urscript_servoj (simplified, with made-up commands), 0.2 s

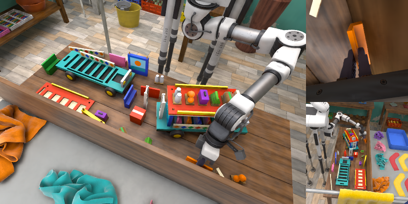R joints -75 102 99 109 92 56 -117, 774 165 101, 41 -7 -91, 90 -14 41, 7. Torso joints 624. Base. Camera 994 21 721, -55 -13 -82, -32 94 6
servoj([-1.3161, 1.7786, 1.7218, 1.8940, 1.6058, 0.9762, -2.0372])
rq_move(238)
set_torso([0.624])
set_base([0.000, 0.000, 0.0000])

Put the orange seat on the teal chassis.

servoj([-1.3359, 1.8414, 1.6243, 1.8825, 1.5033, 1.0354, -1.9923])
rq_move(254)
set_base([0.000, 0.000, 0.0001])
